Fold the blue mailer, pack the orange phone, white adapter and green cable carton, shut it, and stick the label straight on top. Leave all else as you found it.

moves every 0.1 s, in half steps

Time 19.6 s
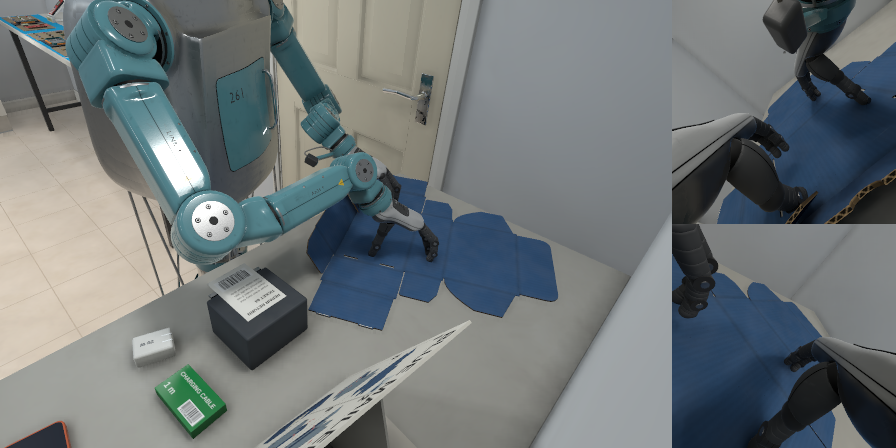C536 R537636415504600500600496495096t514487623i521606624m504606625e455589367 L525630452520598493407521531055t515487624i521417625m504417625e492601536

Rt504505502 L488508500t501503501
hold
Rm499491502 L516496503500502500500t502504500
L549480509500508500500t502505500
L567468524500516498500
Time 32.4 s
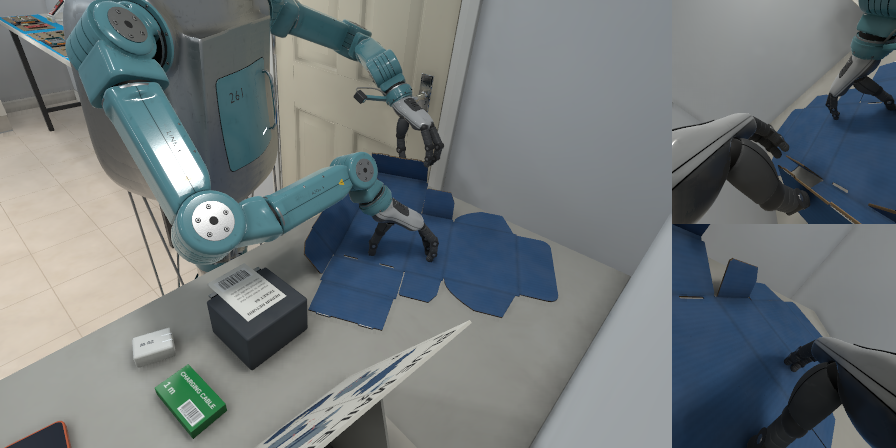C536 R537636415503600500600497495096t516488622i521606624m504606625e455589367 L548606464510598482432520571058t514491625i521417625m504417625e512563563

L478486423504494499500
Rm499492501 L478500423506496499500t502498500
L478510429506496499500t503498500
L483514440504494499500
L488516453504494499500t502498500
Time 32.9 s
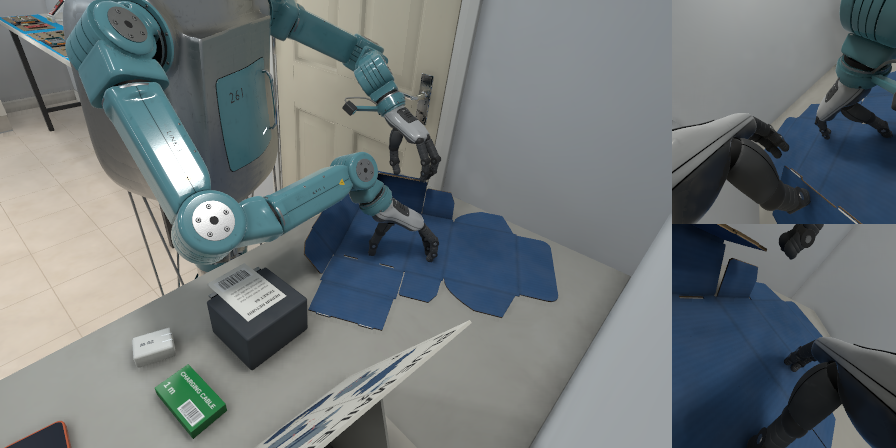C536 R537636414503600500600497495096t516488622i521606624m504606625e455589367 L543606447512598487429518568057t516489625i521417625m504417625e520569544

L493512474
L501502494
L506488511
L509474518
L508454514e510470514
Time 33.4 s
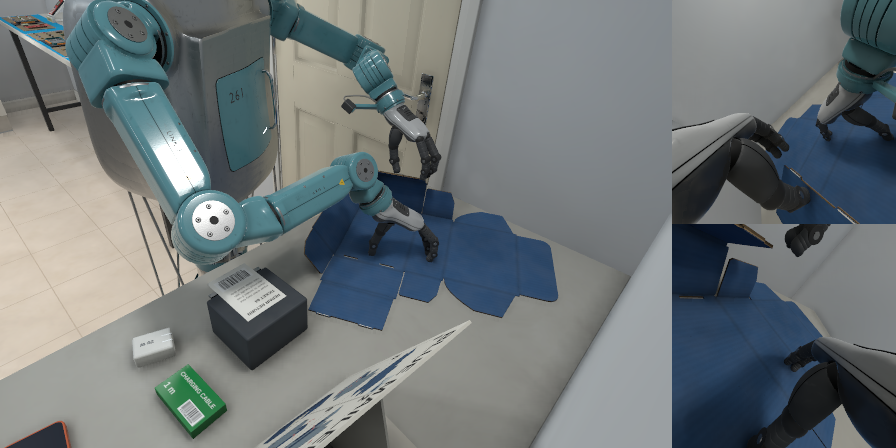C536 R537636414503600500600497495096t516488622i521606624m504606625e455589367 L542603447512599488428517568056t516488625i521417625m504417625e520569542

Rm499492502 L505448505t500500499e513468504
L502468498500500500500
L502492498t499501500
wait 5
L504502499
hold
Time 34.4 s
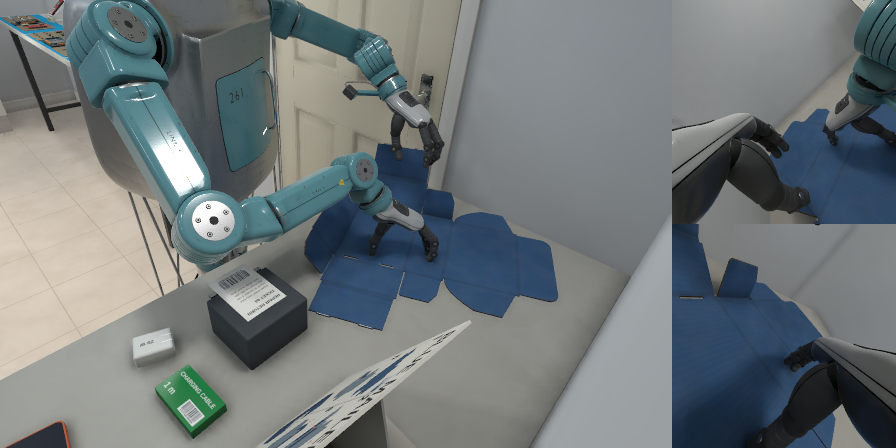C536 R537636414503600500600497495096t516488622i521606624m504606625e455589367 L543597447513599488428517568056t516489624i521417625m504417625e522565542

hold
hold
hold
Rm498492503
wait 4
Rm499492501 L502506498t499501500
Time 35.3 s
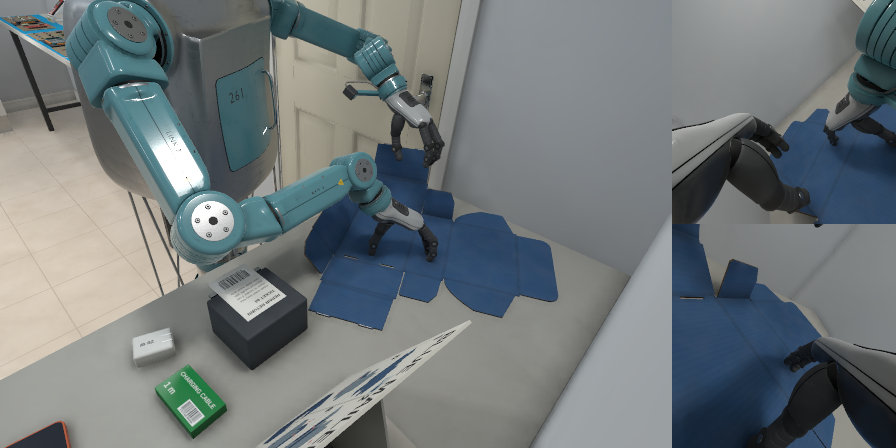C536 R537636415504600500600496496096t516488622i521606624m504606626e455589367 L543597447513598488428517568056t516489624i521417625m504417625e522565542

L506528499502496502500t499506500i500494500m500494500
L510552500505492505500t500512500i500488500m500488500
L512566500507490507500t500516500i500484500m500484500
L513568498505490507500t500517499i500487500m500483500
L511566498505490507500t500512498i500492499m500488500
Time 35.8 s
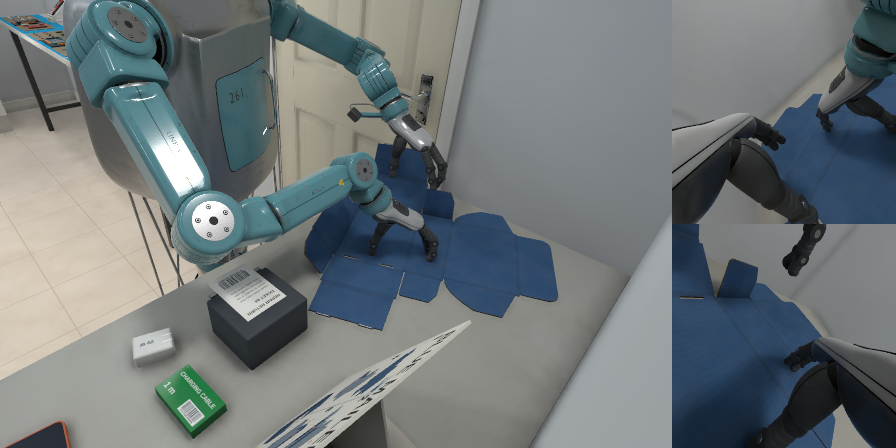C536 R537636415503600500600497495096t516488622i521606624m504606626e455589367 L545611447508599493423511563095t515509624i521399626m504398625e520570540

R493520495t501513504i500492501m500493500e494500497 L510566500505490507500i500494499m500493500
R486492485499506496500t500518503i500486502m500491500e485496483 L512566500507490507500
R478464474499508486500t499520502i500484501m500488500e469494468 L512566500505490507500t500501500
R469458449500508478500i500487501m500489500 L509564498505490505500
R459472436500508480500t499508500i500490500m500488500 L504564501505492505500e493518482
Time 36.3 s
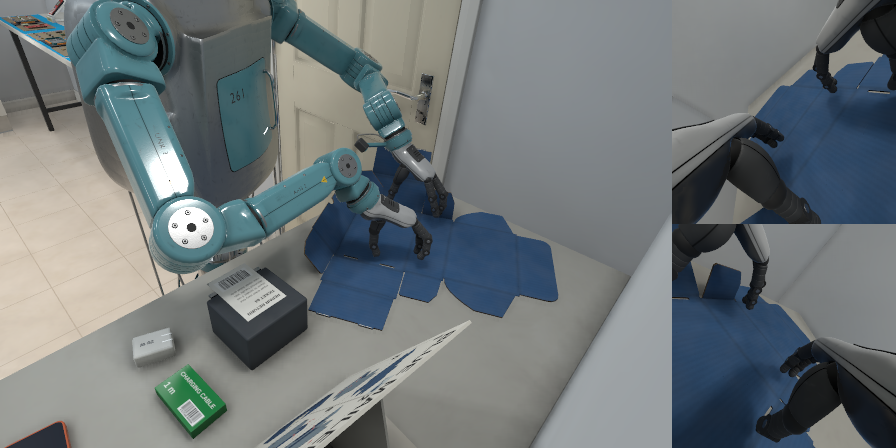C536 R533631409512599499599488491069t515507624i521588626m504594625e449588361 L547627447503600498418504557096t515513623i521395624m504394625e518576536

R468490453498506487500t500502500i500496500m500489500 L502558500
R487498481t500502500i500497500m500495500 L502550500
Rt500503500i500497500 L500542500
Rt501517498i500488499m500495499 L500530500
Rt500503500i500498500m500498500 L498526502
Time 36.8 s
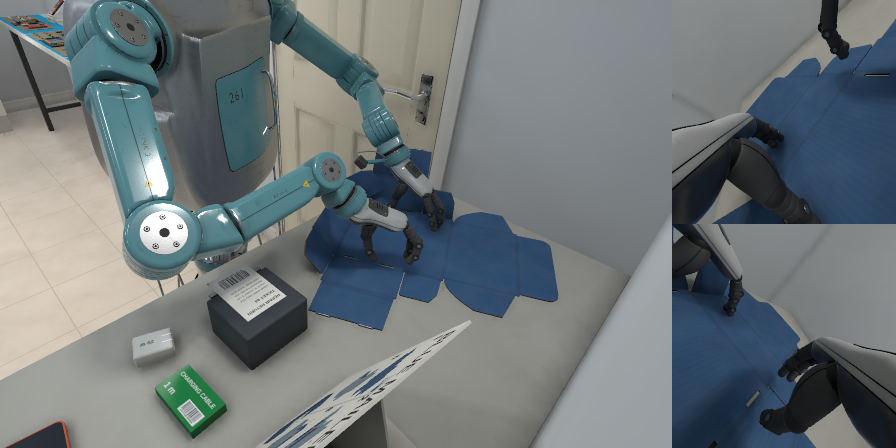C536 R529629403517598498598483489046t516518624i521577625m504582625e443587356 L547636447503600498417504555096t514514622i521394624m503395625e516580534

Rt500496500i500504500 L497526504t501498501
hold
Lt502496501m501498501
Ri500501500
Lt502496502m502497501
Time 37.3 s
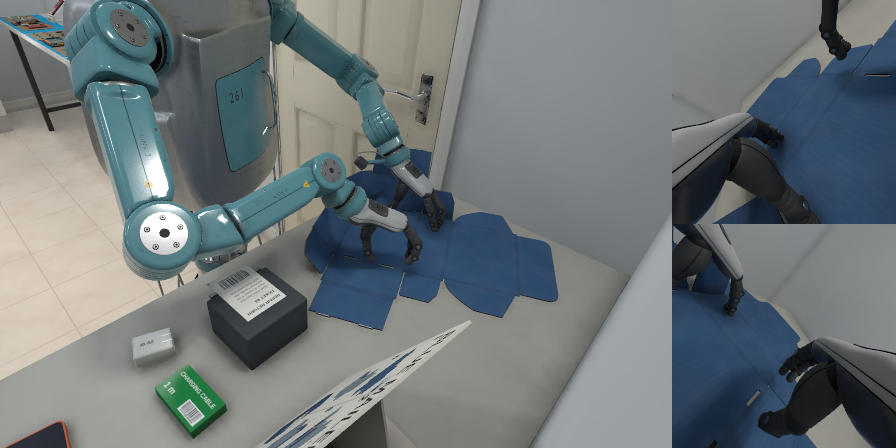C536 R529629403517598498598483489057t515511624i521583625m504583625e443587357 L548636447503600498417504555096t514514622i521394624m503395625e516580534

Lt502496502
R506502499 Lt502495502
R506504499 Lm502497501
Lt503495502
Lm502497501
Lt503494502
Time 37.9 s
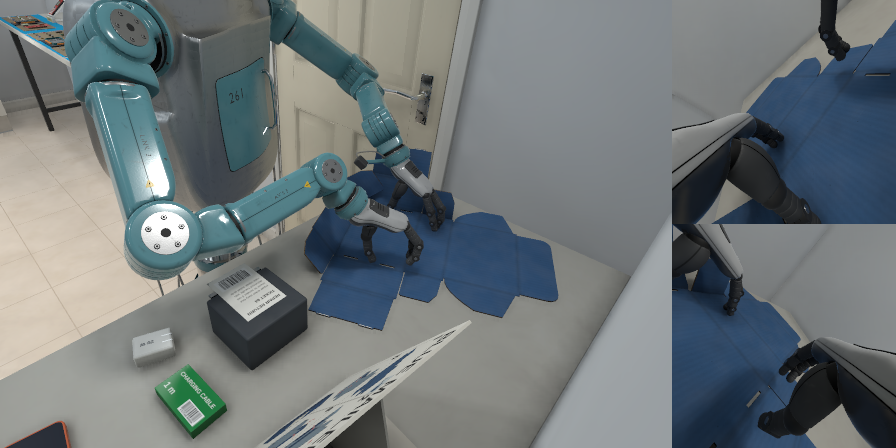C536 R529629403517598498598483489057t515511624i521583625m504583625e443588357 L548636447503600498417504555096t515514622i521394624m504394625e516580534

Lm502496501
R486496487
R456490465500500498500 Lt503494502
R428490448501502496500 Lt503493502
R415498444
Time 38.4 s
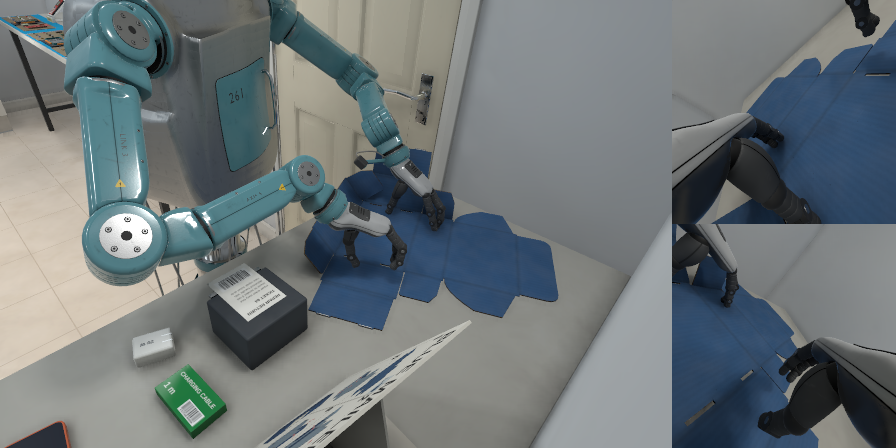C536 R518628396519598498597481488057t515511624i521583625m504583625e434585351 L547636447504600498417504555096t515513623i521394624m504394626e516580534

R409504455500502498500e413458455 Lm501496500
R407508473498502498500e417458464
R409512498e431472479
R414516523500502500500e446494496 Lt503492503
R449522546500504498500e476528518
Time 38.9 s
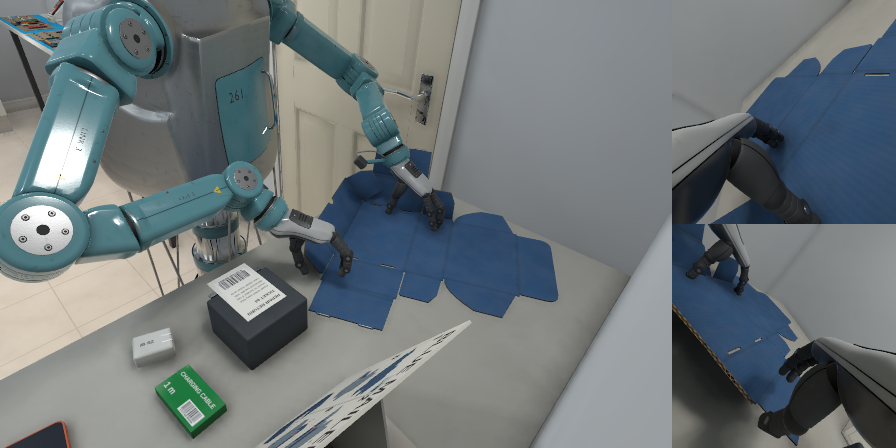C536 R495630394521598497597479487057t515511624i521583625m504583625e414577343 L547636447503600498417504555096t515513623i521394624m504394625e516580534

R501528563
R542514550500504500500
R561484513500506502500
R567464488499508504500
R574464493502510502500
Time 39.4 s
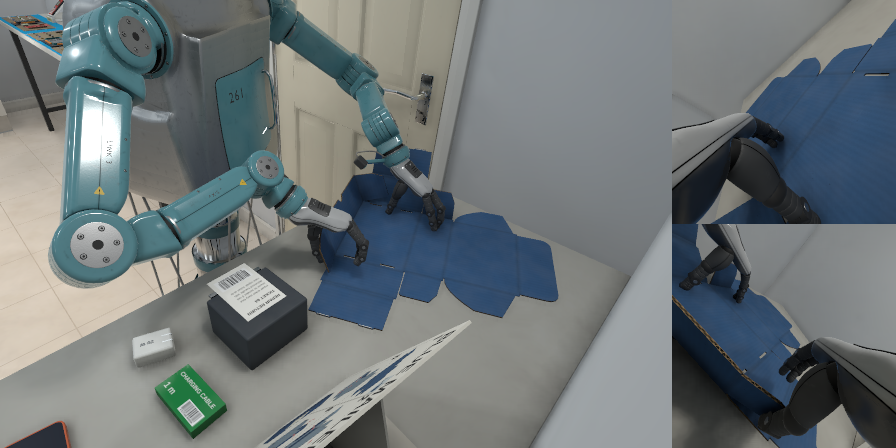C536 R506628401521598496596479481058t515510624i521583625m504583625e423587351 L547636447503600498417504555096t515513623i521394624m504394625e516580534

R575472514502510502500
R566482537500510500500t500502500 Lm502496500
R549492554500510500500e567532555
R528500568500510500500
R510510569500510500500
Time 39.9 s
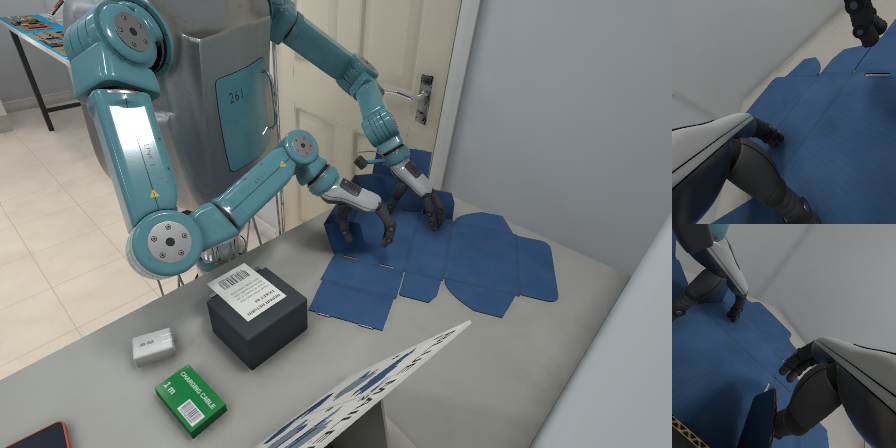C536 R518625413520598495594479473057t514511624i521583625m504583625e440595363 L547636447503600498417504555096t515513623i521394624m504393625e516580534

R492520564500508500500t502501500 Lt503492502
R483526550500506500500
R479528537500504500500
R483526525 Lt503491503
R489520514 Lm501498501
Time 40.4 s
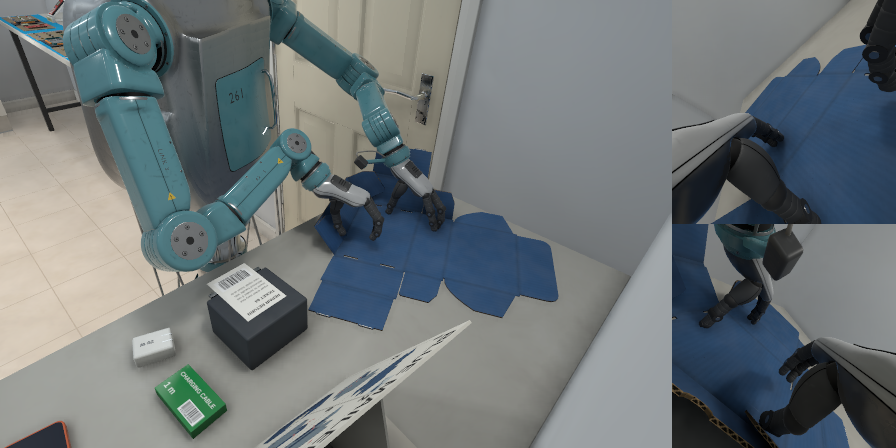C536 R514630424520598494593479469055t515513624i521583625m504583625e441601374 L547636447503600499417503555096t515513623i521394624m505392625e516580534

R495512507t501498501
R498508502 L498526502
R508494487500498502500t502495501 Lm501499500
R525472464500492502500t502493500e513474462
R527456444500482498500t501494500 Lm500499500
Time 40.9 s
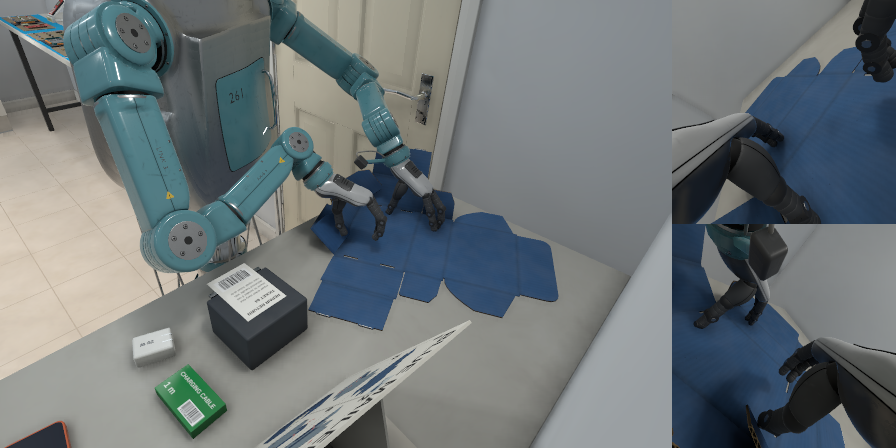C536 R516627420520598494594479473057t516510625i521583625m504583625e441600372 L547636447503600498417503555096t515512623i521394624m504392625e516580534

R510456435501474496500t500497500
R487466437499468496500t499500500 L498526502m500500501
R473476446499464496500t499502500
R474488465501470496500 Lt504491503
R487496483500484498500 Lm501500502
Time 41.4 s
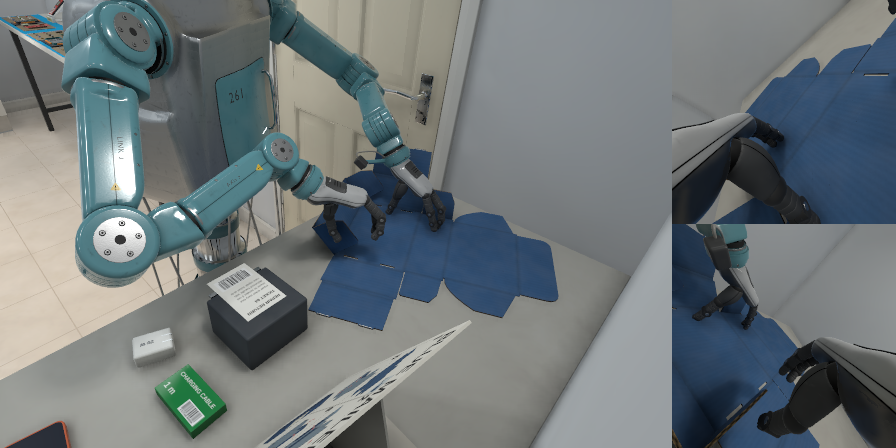C536 R511620408525597500597475499058t515510625i521583625m504583625e431586351 L547636447503600499417503555096t515513623i521394624m504393625e516580533

hold
hold
Lt505491503
Lm501501501
Lm502501501
R519506483500496500500
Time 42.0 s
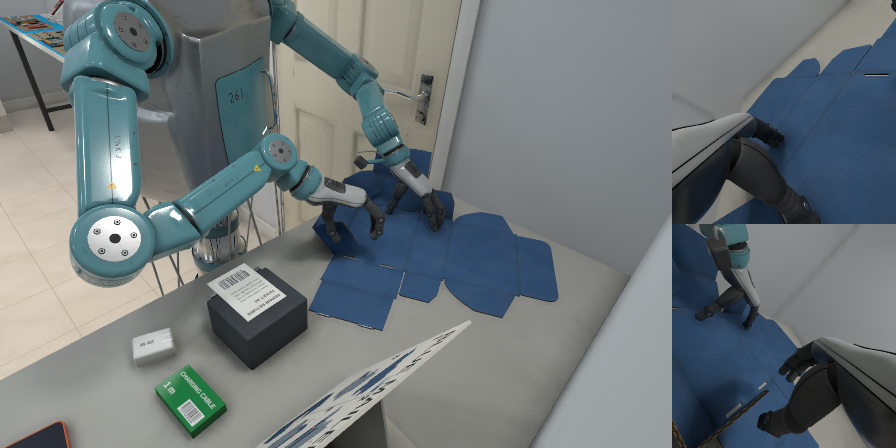C536 R511620408525597500597475499057t515510625i521583625m504583625e430585350 L547636447503600498417504555096t515512623i521394624m504393626e516580534

R548514458500490498500
R570520440500486498500 L497526504
R579520433503484496500e518464479
R579520433503482496500e524464482
R577522435501482496500e529470487
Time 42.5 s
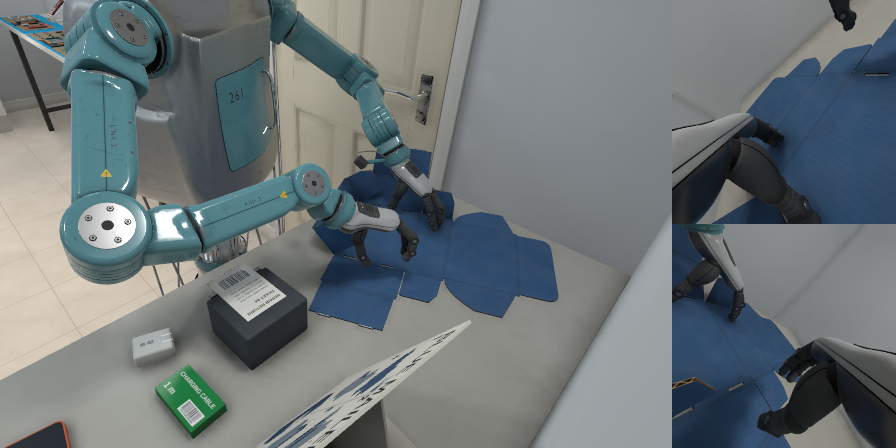C536 R527624394526596504596473511057t515511625i521583625m504583625e433578345 L547636447503600498417504555096t516512623i521394624m505393625e516580534

R580522440501484496500e542476495
R586524451501484496500e556478504 Lm501502500
R577530467501488496500
R554542485
R530540503 Lm500502501
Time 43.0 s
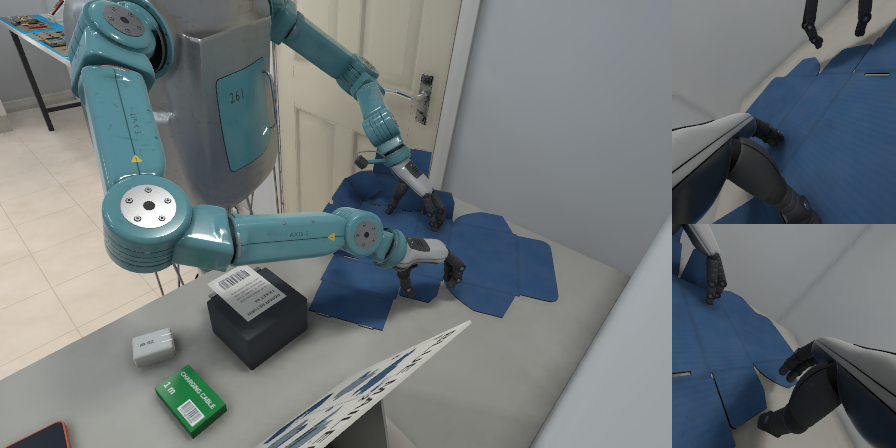C536 R545630384528596507593471522057t515511625i521583625m504583625e446574347 L548636447503600499417503555096t516513623i521394624m505393624e516580534

R516522515
R509504516 Lt503491502m500503502
R504496509
R504484509
R506468511t503501500 Lm501504502
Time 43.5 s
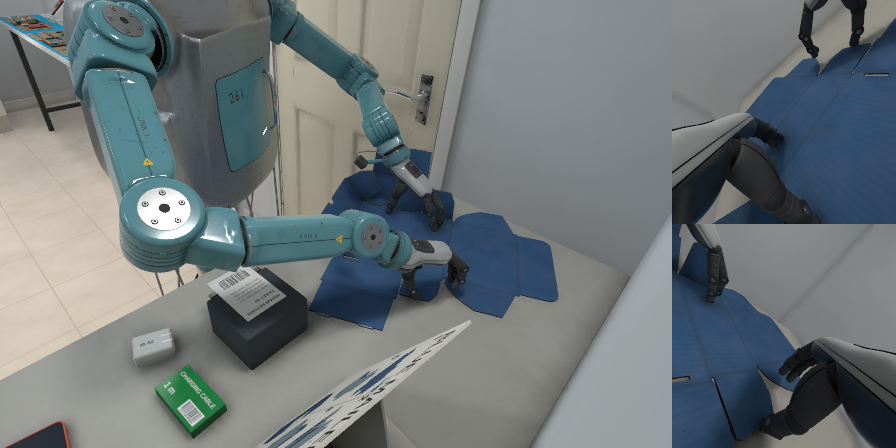C536 R548633386528596507593471522058t512510625i521583625m504583625e448575349 L547636447503600499417503555096t515513623i521394624m504393625e516580534

R507458518 Lt504490503
R510458522t506503500
R511462528 Lt504489503
R512468535t508505500
R507472520t509506500 Lt504489503
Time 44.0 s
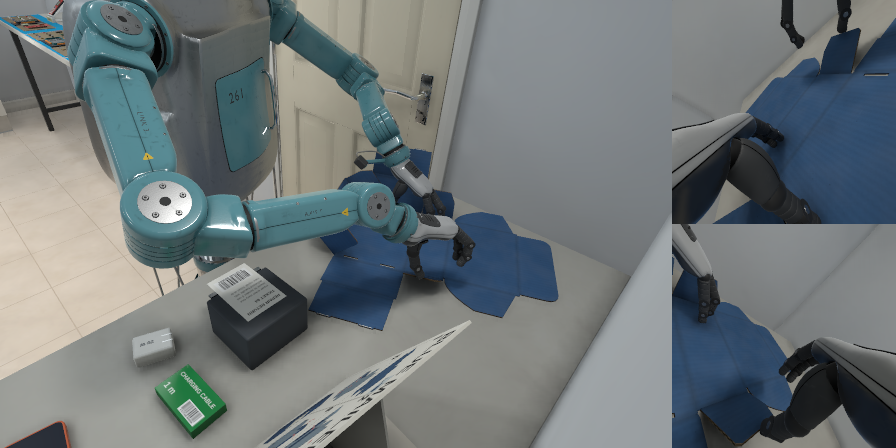C536 R550622391529596506593471522060t510507624i521583625m504583625e450573349 L547636447503600498417503555096t515513623i521394624m504393625e516580534

R496474487t510507500
R488494457t509505500
R486524445t501500500 Lm501505501
R486552457504494503500t496498500
R492558478509484504500t495497500 Lt503489503
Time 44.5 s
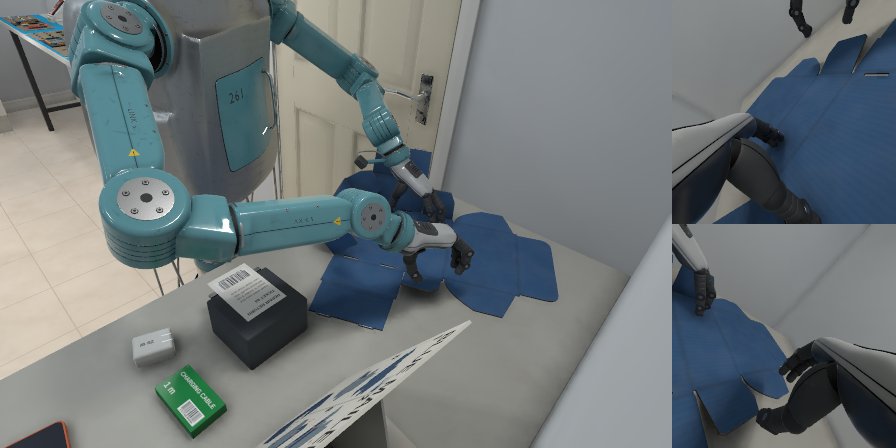C536 R547624383528596508593471523055t518513624i521583625m504583625e446570346 L547636447503600498417503555096t516513623i521394624m504393625e516580534

R497550493513480504500 L497526504m500505502
R501542492513482504500 Lt503488503
R501536492511484504500
R507526507508488501500
R511512526e518504511 Lm501506502
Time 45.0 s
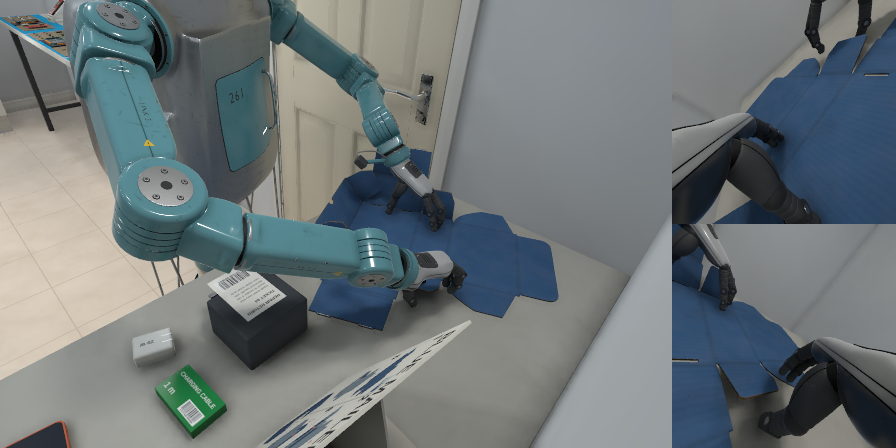C536 R546634383523595522589471534057t515511624i521583625m504583625e450568347 L547636447503600498417503556096t515513623i521394624m504393625e516580534

R512502525498504502500e524480504
R509496518495512503500 Lt503488503
R509480520495516503500
R513462527495516503500
R521454538495518503500 Lt503489503
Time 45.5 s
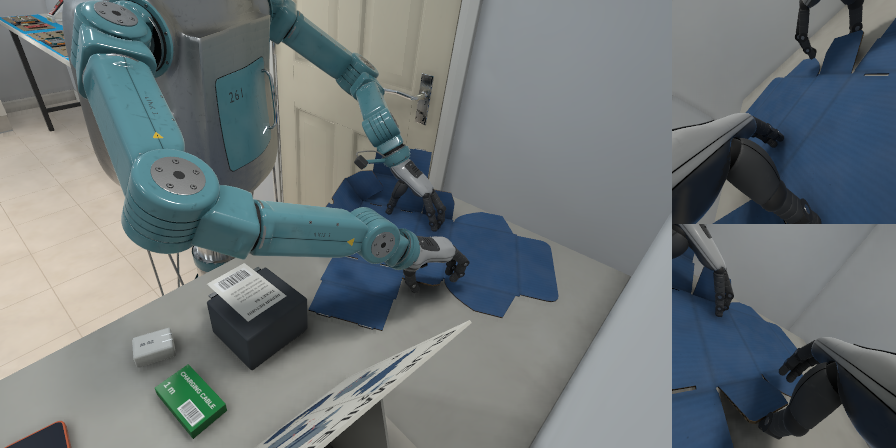C536 R548631389523596517592473529057t514510624i521583625m504583625e453566347 L547636447503600498417503555096t515513623i521394624m504393625e516580534

R527458554493518503500
R529472564493518503500 Lt503490502
R529486566493518503500t501501501 Lt503491502
R525504562494518501500t502501501 Lm500506502
R524522557495518503500 Lt502492502
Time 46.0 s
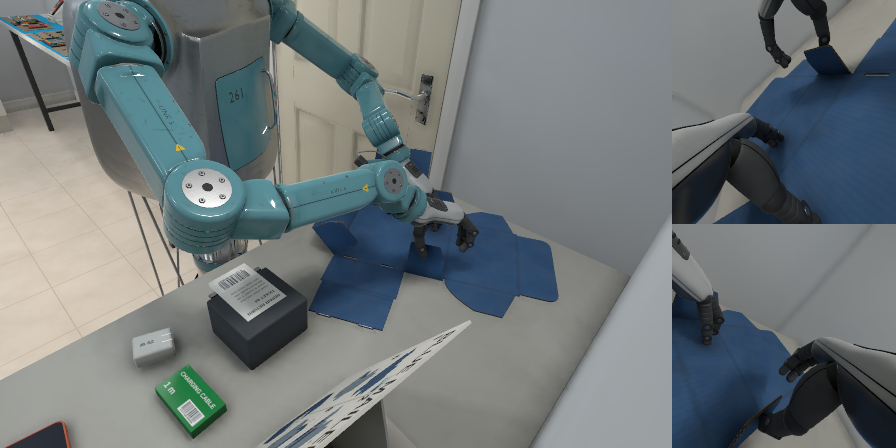C536 R554623404522597507596477513058t514509625i521583625m504583625e460573356 L547636447503600498417504555096t515513622i521394624m504393625e516580534

R522534547495518503500t502502500 Lt502493501
R516540535493518503500 Lt502495501m501507502
R510538522494512501500t502502500
R506530511
R504518503 Lt502494501
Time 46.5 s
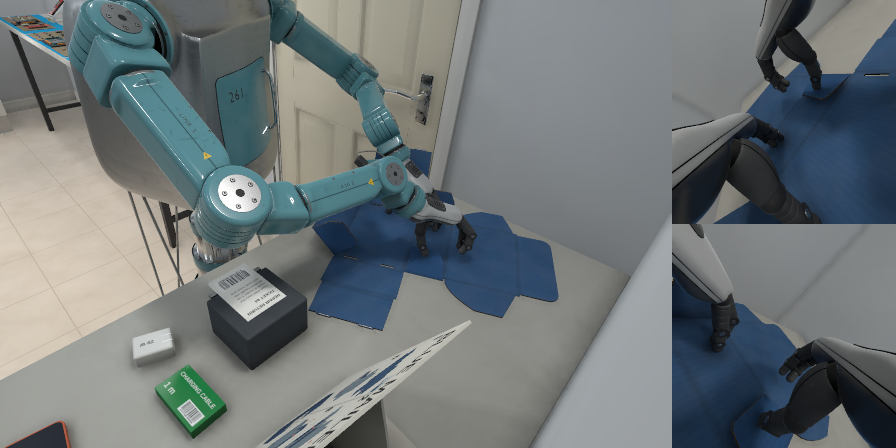C536 R557631412521598500598479503057t516511625i521583625m504583625e465580367 L548636447503600498417504555096t515514622i521394624m504393625e516580534

Lm501507501
R500488490e501488486
R496462479e497476471 Lt502493501
R489452459t500500499e488472457 Lt502493502
R484460444e476474453
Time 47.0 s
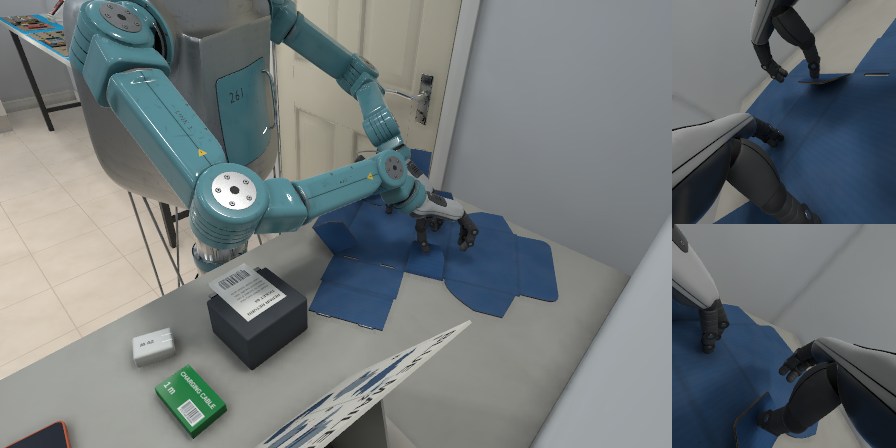C536 R556625408521598500598479503056t516512625i521583625m504583625e464577362 L548636447503600498417503555096t515514622i521394624m504393625e516580534

R481480436t499499500e468478453
R481496436
R486506453
R496506479
Lm500507502
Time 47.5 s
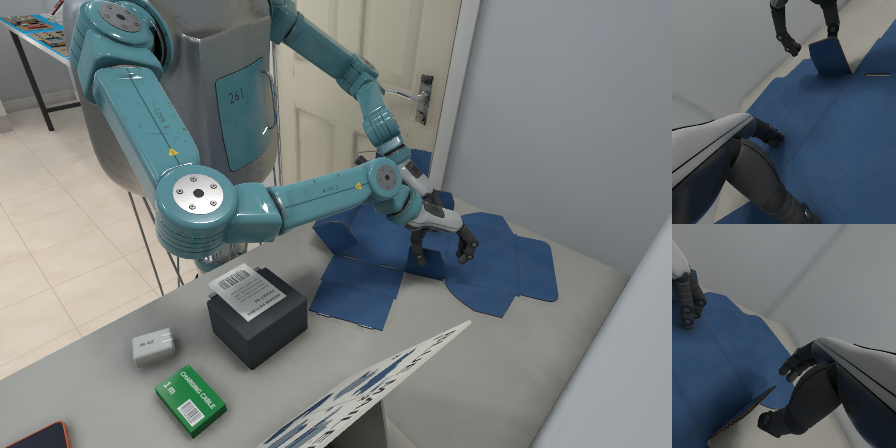C536 R552623395521598500598479503057t516511625i521583625m504583625e457574354 L548636447503600498417503555096t515514622i521394624m504394625e516580534

R502502498 Lt501493501m500507503
hold
hold
hold
Lm501508502
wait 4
Lt502494501m501508501
hold
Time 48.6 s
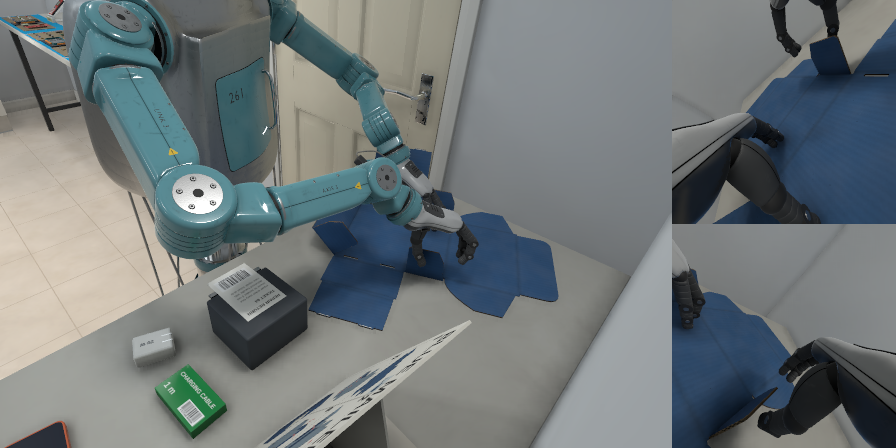C536 R552623395521598500598479503057t516511625i521583625m504583625e457573354 L547636447503600498417504555096t515513622i521394624m504393626e516580534

R494502489 Lm502508501
R469500458500494498500
R444498427501488496500
R431498412501486494500 Lm501508502
R428500414503486494500
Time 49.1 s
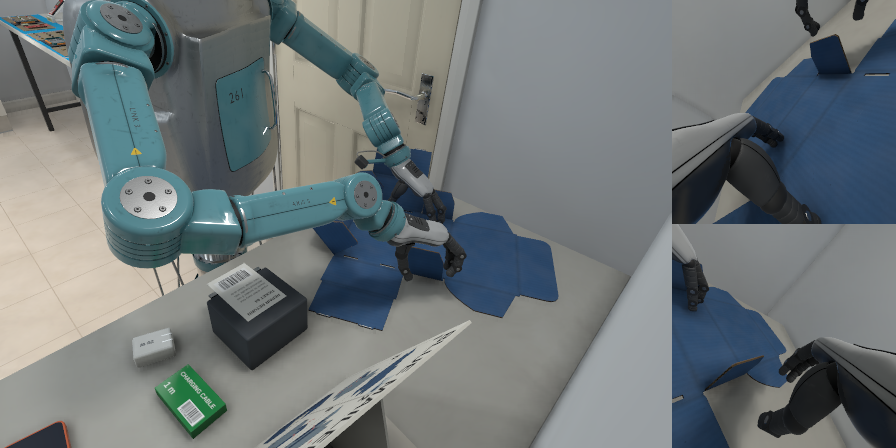C536 R544622385523597502597477508057t516511625i521583625m504583625e444569344 L548636447503600498417503555096t516513621i521394624m504393625e516580534

R428502416503484494500
R424510427501484496500 Lt501494501
R413526454501486496500
R414546482501488496500
R439558501
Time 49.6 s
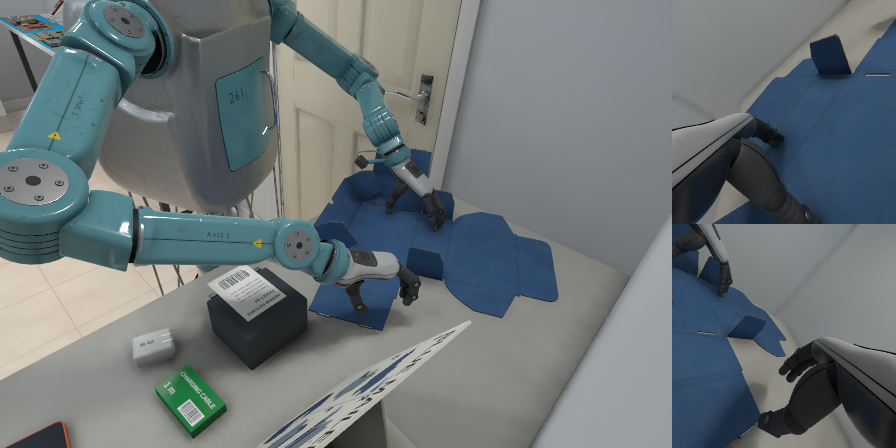C536 R520627368529596506593471521057t516511625i521583625m504583625e422561336 L547636447503600498417503555096t515513621i521394624m504393625e516580534

R470556509
R495534517 Lm500509502
R505510517 Lt500494501
R506494511
R505482507
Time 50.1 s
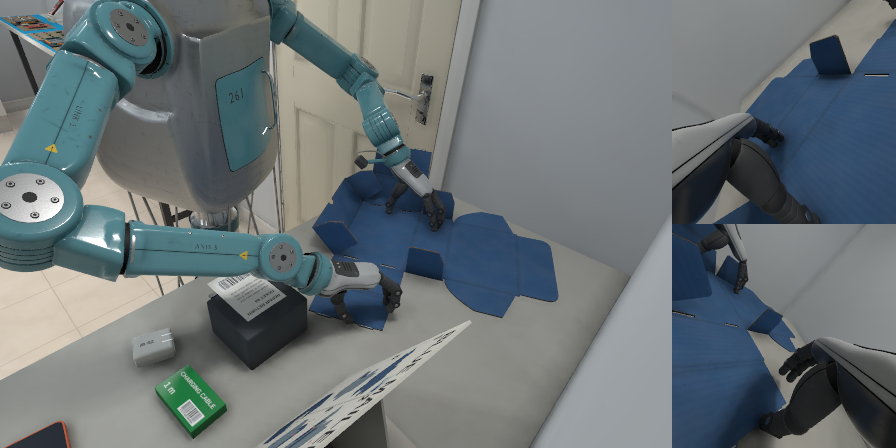C536 R516633372528596506593471522058t513510624i521583625m504583625e420565337 L547636447503600498417503555096t515513621i521394624m504393625e516580534

R506468509
R509458516t503501500
R510454522t505502500e507480493
R513454531 Lm502509502
R515460537t508504500 Lm502509503
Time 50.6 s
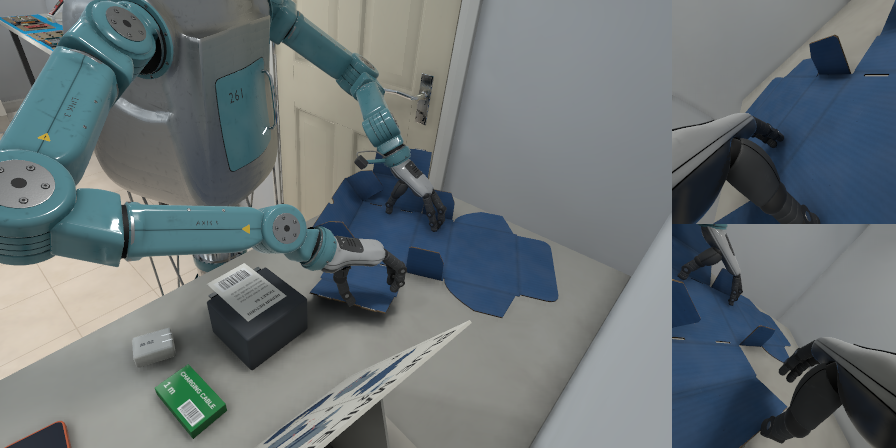C536 R518623375528596506593471522061t509507624i521583625m504583625e421561336 L547636447503600498417503555096t515513621i521394624m504393625e516580534

R517468540t510505500
R515478537t511506501 Lt501494501
R514486535t512507501 Lm501509502
R513494531t513508501
R507496516t514509500 Lt502495501
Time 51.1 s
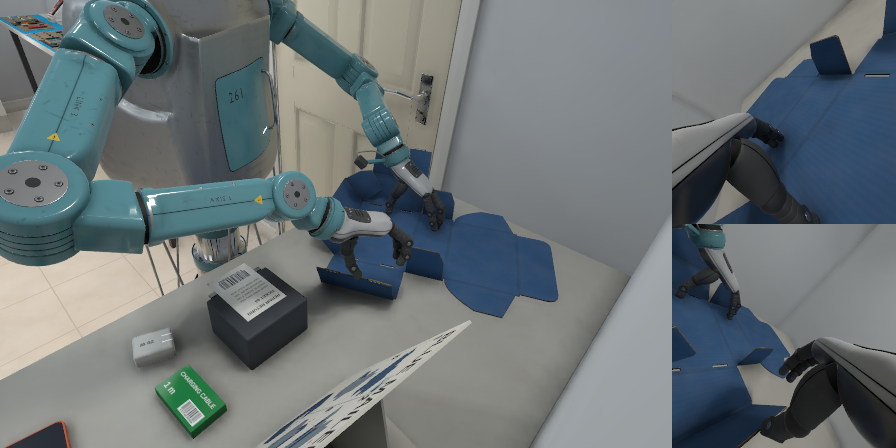C536 R520616383528596505593471523060t511508624i521583625m504583625e425562336 L547636447503600498417504555096t515513621i521394624m504394626e516580534

R495494481t514508500
R487496451
R486508443t500499500 Lm501509501
R487526449t493496501
R488536455t492496501
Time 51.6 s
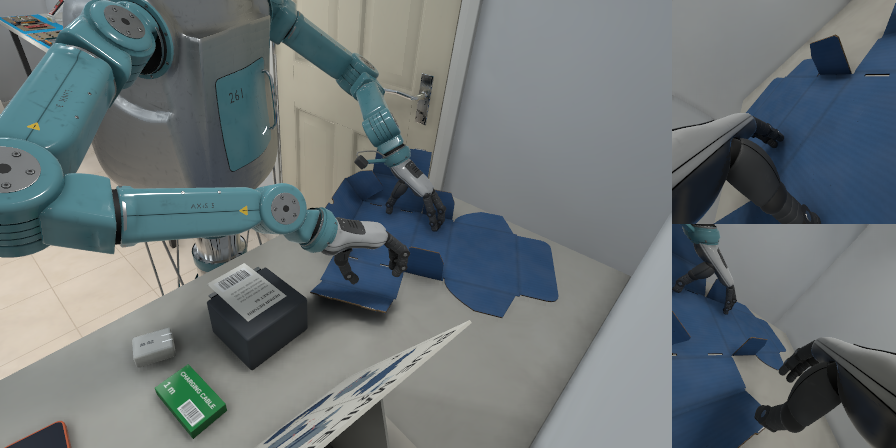C536 R517617374528596507593471522054t521514624i521583625m504583625e419557335 L548636447503600498417503555096t515513621i521394624m504394625e516580534

R489540459502500500500t494497500
R495550473507498505500
R499562484512496510500
R502566490514494511500
R503558494513496508500 Lt501494501
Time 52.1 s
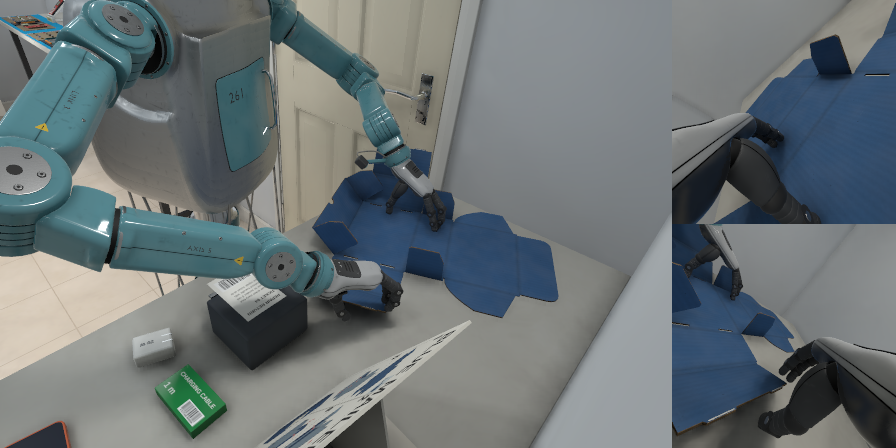C536 R515630368523596515594474523057t515511624i521583625m504583625e421557335 L548636447503600498417503555096t515513621i521394624m504394625e516580534

R508532510507498505500
R512510523
R509500520
R508486514 Lm501509502
R511454526498504502500
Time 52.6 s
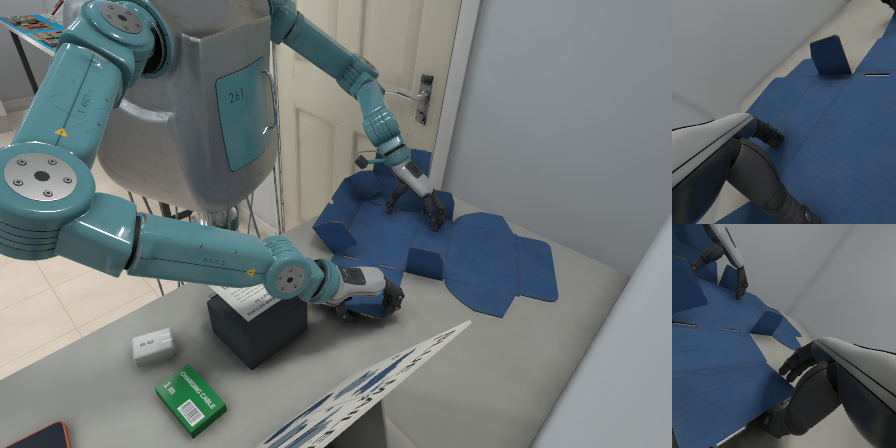C536 R516633372521596518594476523057t515511624i521583625m504583625e425559335 L548636447503600498417503555096t515513621i521394624m504394625e516580534

R517432542496506501500
R518436544496506501500 Lt500495501
R519452542498504502500t501500500
R517462540498502502500e522498502
R518460544498502502500
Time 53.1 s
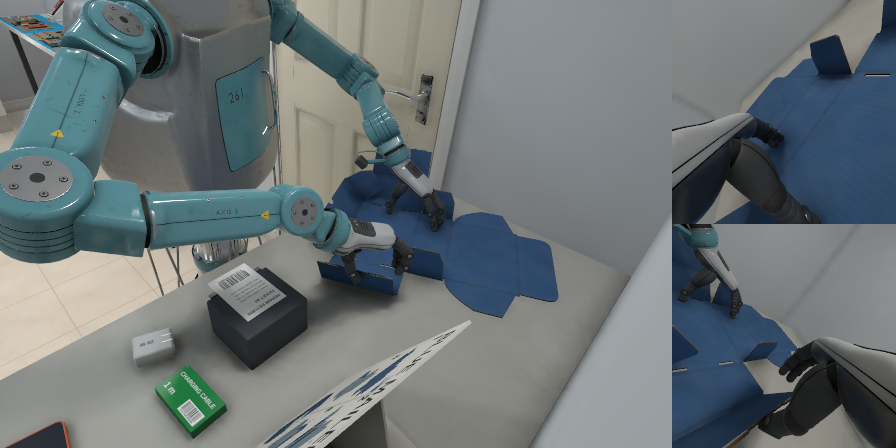C536 R520618382520597514595477520058t514510624i521583625m504583625e426560336 L548636447503600498417503555096t515513621i521394624m504394625e516580534

R522454555496504501500
R526452568496506501500
R529456573496506501500t502501500
R529464574495506503500 Lm501508502
R529476574495506503500
